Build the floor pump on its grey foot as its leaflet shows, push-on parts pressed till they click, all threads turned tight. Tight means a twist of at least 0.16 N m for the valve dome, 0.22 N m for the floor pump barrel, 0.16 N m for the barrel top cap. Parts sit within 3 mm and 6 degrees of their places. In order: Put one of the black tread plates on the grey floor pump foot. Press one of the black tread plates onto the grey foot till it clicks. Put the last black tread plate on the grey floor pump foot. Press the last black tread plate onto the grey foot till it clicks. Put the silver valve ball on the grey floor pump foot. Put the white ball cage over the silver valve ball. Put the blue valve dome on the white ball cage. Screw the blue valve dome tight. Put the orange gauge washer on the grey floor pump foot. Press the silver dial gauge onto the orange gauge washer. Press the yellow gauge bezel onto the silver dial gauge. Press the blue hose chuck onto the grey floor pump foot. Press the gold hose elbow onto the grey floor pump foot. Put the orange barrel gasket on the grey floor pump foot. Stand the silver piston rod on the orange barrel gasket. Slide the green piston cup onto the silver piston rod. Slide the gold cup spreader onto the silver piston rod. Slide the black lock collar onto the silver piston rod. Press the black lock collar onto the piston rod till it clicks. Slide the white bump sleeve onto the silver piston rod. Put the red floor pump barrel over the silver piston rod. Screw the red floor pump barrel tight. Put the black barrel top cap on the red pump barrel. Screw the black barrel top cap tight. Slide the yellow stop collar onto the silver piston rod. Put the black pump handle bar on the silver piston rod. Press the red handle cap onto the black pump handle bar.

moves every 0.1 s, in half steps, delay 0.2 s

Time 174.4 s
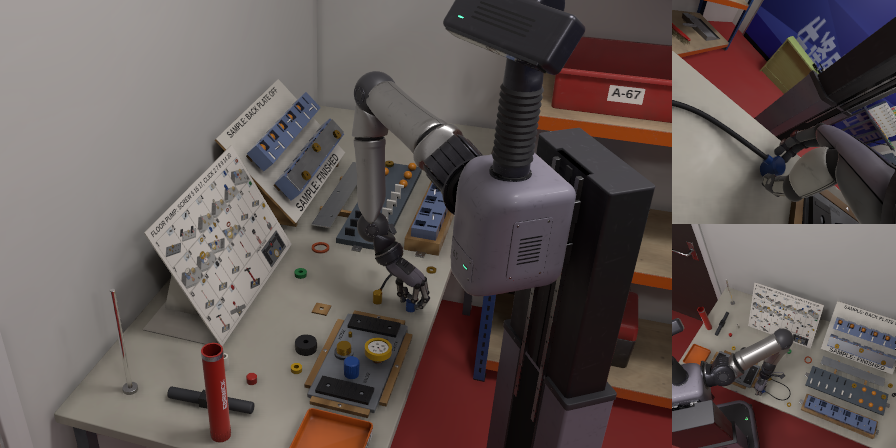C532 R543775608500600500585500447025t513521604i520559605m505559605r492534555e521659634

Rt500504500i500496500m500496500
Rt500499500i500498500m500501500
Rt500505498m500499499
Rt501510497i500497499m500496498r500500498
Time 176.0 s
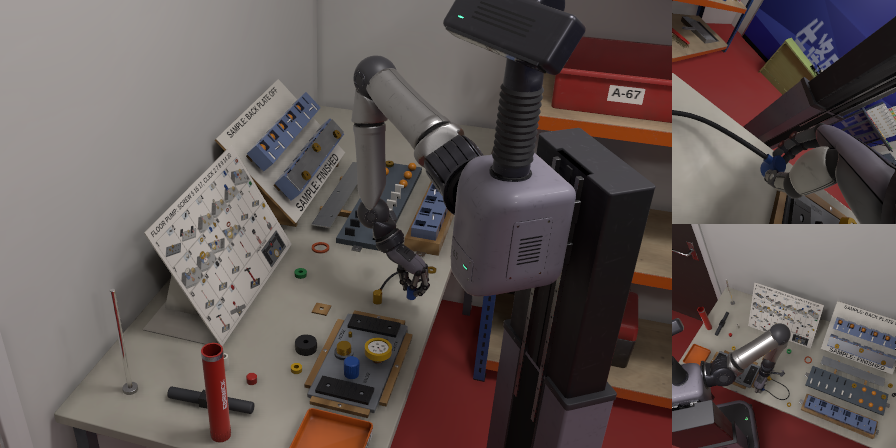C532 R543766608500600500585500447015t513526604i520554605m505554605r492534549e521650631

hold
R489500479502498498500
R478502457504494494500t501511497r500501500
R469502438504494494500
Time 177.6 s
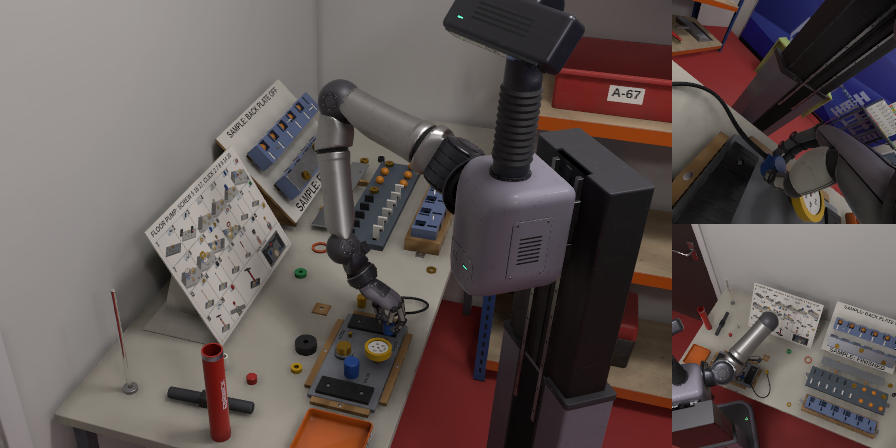C532 R528766578504600503586498450015t514526604i520554605m505554605r492536547e503657618

hold
hold
R500498498
hold
hold
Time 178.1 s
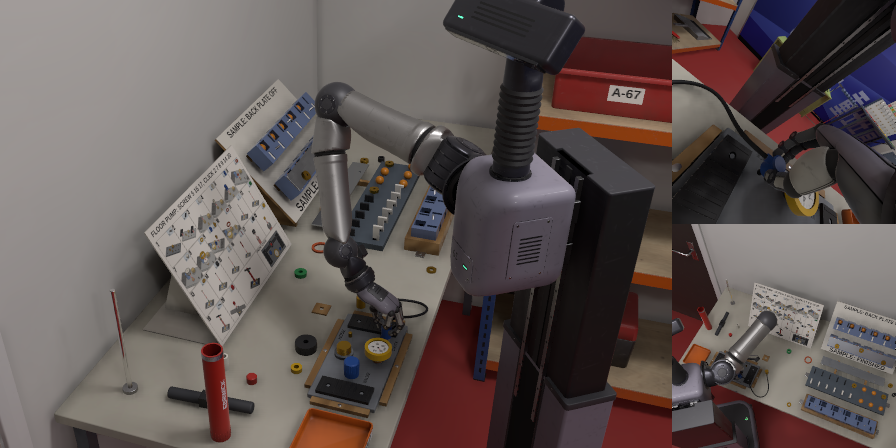C532 R527767575504600503586498450015t514526604i520554605m505554605r492536547e501658616

R502500496500492502500t500519493i499490497m499491496
R502502496500484502500t502527488i498486495m499487494
R502510496t502528488i498486495m499486494
R502518498i497486495m500486494
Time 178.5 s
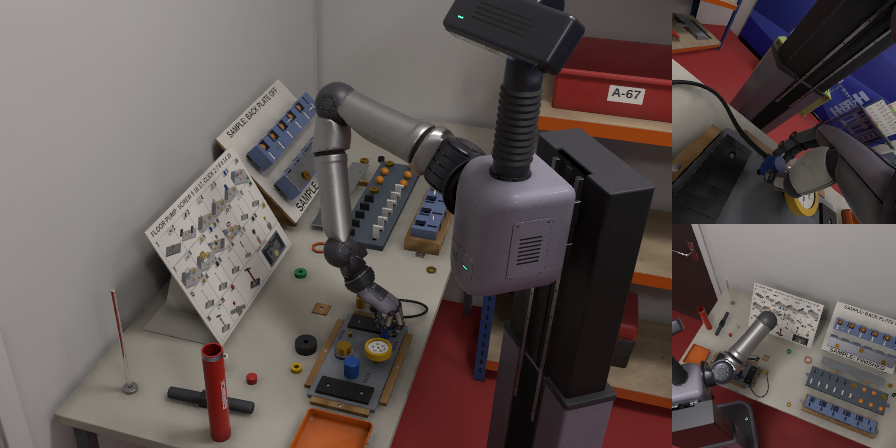C532 R526767575504600502586498450015t514526604i520554605m505554605r492536547e501658616

R500522498t502527488
R500522498
R500518498
hold
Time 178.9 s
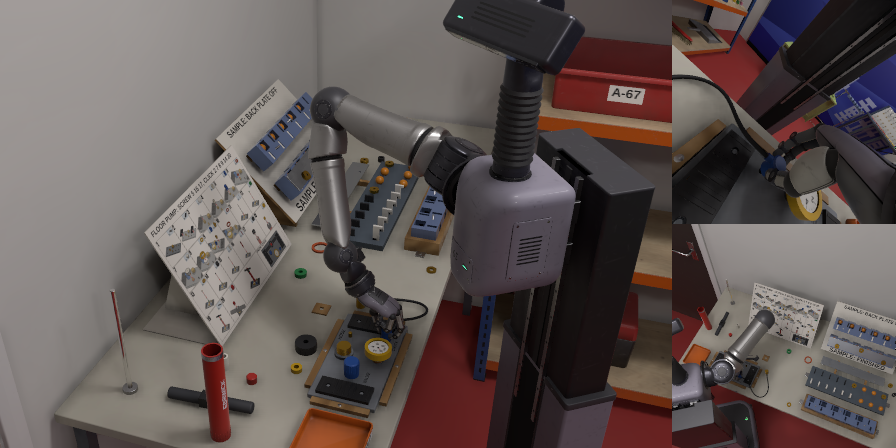C532 R527768574503600503590499456013t513527604i520553605m504553605r492536547e499659613

hold
R502502498
hold
hold
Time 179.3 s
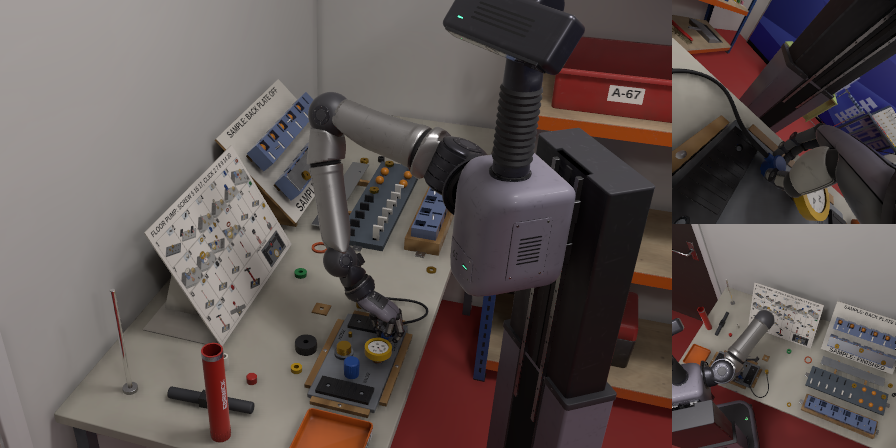C532 R527771574503600503590499456013t514527604i519554605m505553605r492536547e498662613

hold
R500500498500496500500
R500500498500492500500
R500504498
R500508498t500527487i499485494
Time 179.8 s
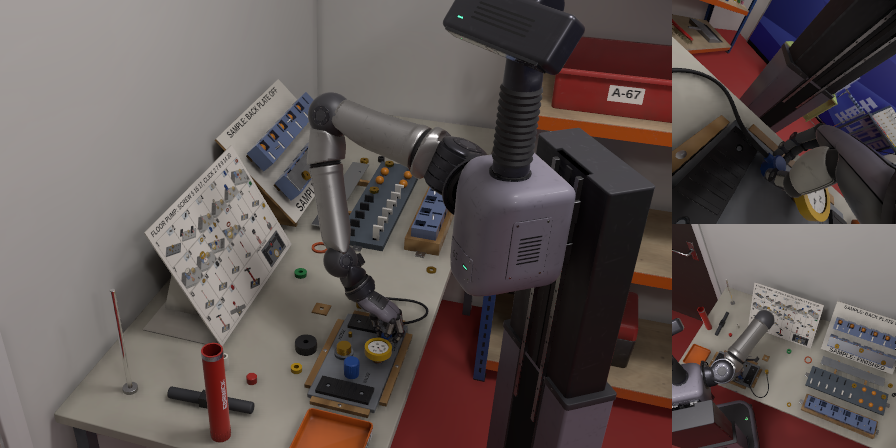C532 R527771574503600502590499456013t514527604i519553605m505553605r492536547e498662612

R500512498
R500516498
R500520500
R500522500
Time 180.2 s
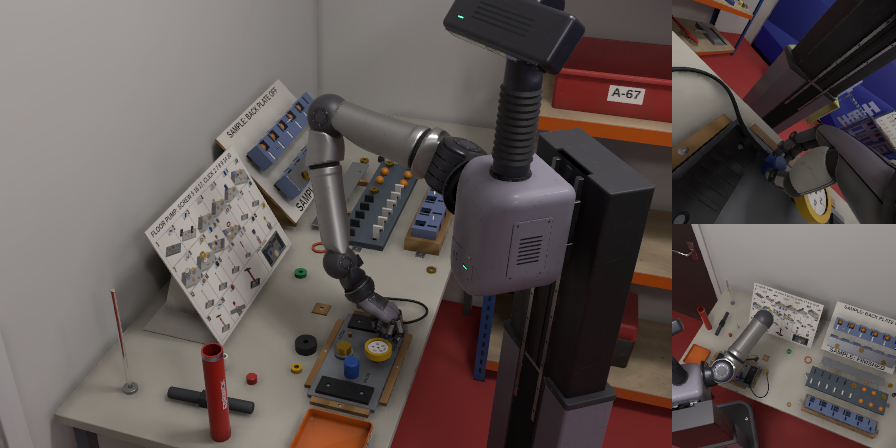C532 R527772574503600502591499459013t514527604i521552605m505553604r492536547e497662611

R500522500t503528487i497488496
R500522498
hold
R500522500
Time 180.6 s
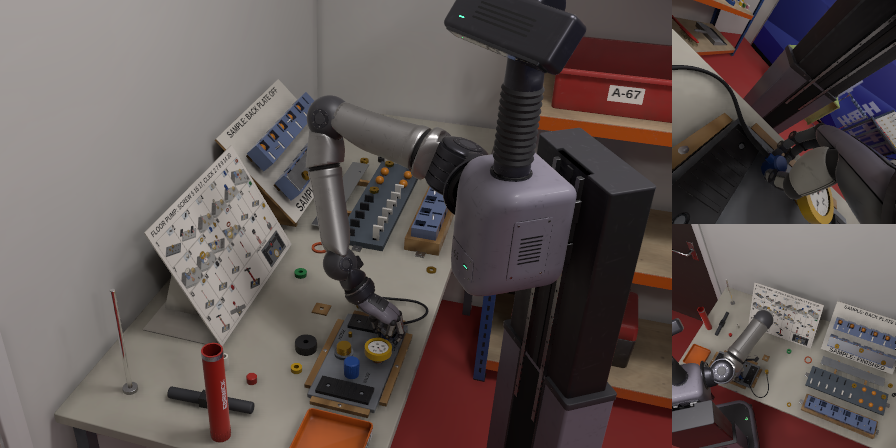C532 R527773574503600502591499459013t514526604i521551604m505552604r492536547e497663611

hold
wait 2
R500510500
R500502500
R500498500
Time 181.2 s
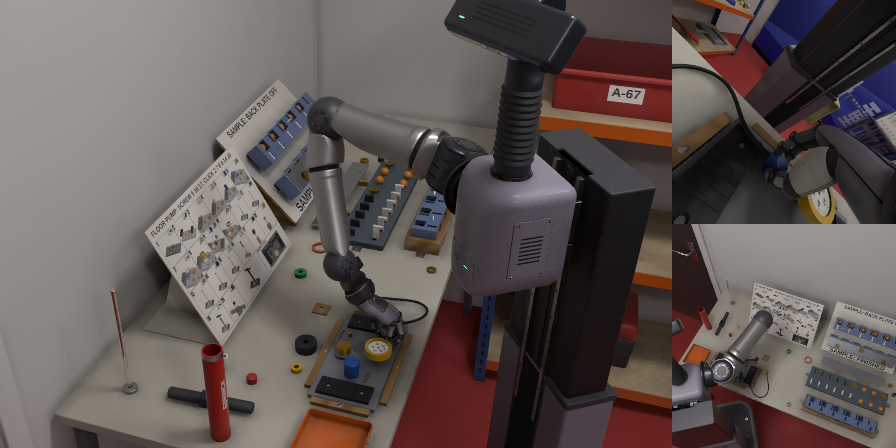C532 R527773574503600502591499459013t515526604i521552604m505552603r492536547e497663611

R500494500
hold
R500496498
hold
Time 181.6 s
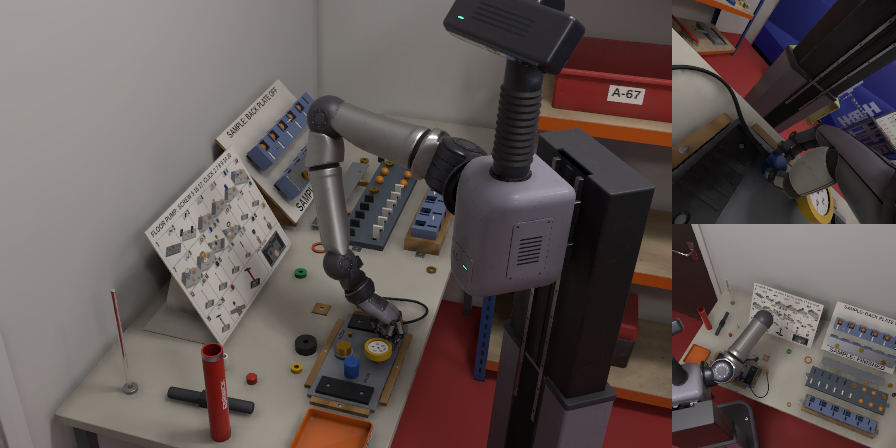C532 R527772574502600502591499459013t515527604i521552605m505553604r492536547e497663611

hold
Rt501521492i498489497m500490496
Rt500508498i499496499m500496499
Rt500499500i500501500m500501500
Rt500498500i500502500m500502500
Rt500497500i500503500m500503500
Rt500497500i500504500m500504500
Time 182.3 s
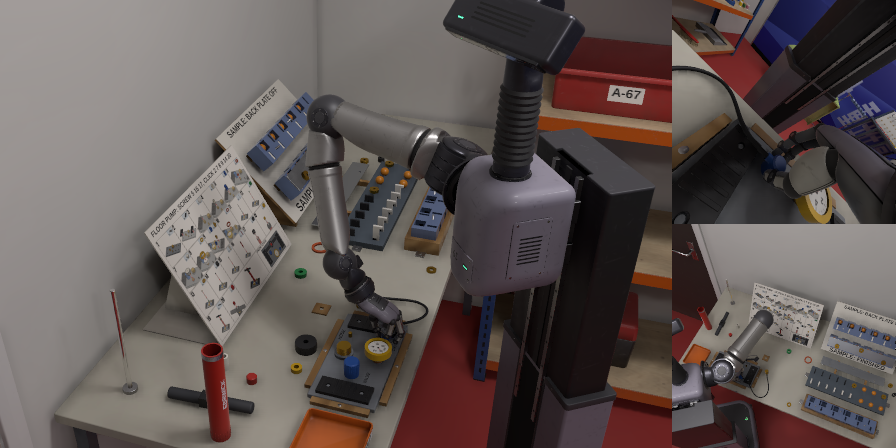C532 R527772574503600502591499459016t515525604i521554605m505554605r492536547e497662611

Rt499491500i499509500m500509500r500499504
Ri499507500m500507500r500498505
Rt499494500r500498505
Rr500499504
